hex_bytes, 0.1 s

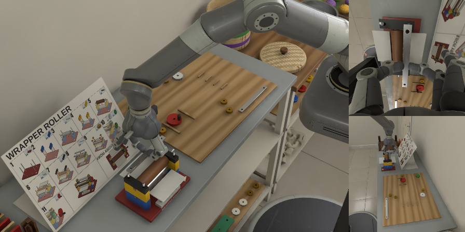R -108 1241 1059, 3 100 -2, -80 4 60, 8, tips 0 -19 159, 30 95 176, 0 13 158, -30 95 176. Base. Camera 1397, -1 71 70, 100 2 0

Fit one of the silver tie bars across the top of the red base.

82980A80B82A800802FFF800800800800800800800800800800800800800800800
